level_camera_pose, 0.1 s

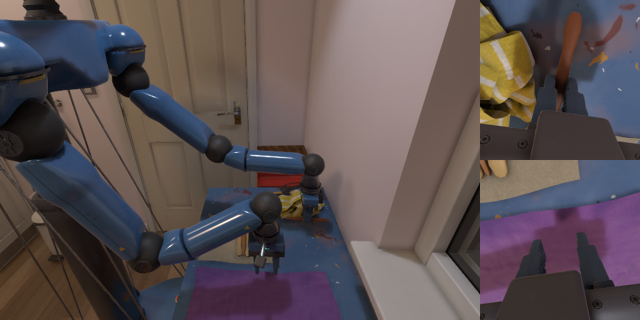R 45 620 478, 0 100 0, 100 0 -7, 40. L 215 642 702, 0 100 0, -12 0 -99, 13. Base. Camera 1504, -2 48 87, 100 5 0
R511655370500600500600500493040 L554660426500600500488500401013 B500500500

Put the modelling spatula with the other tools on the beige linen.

L553659425500600500484500401010
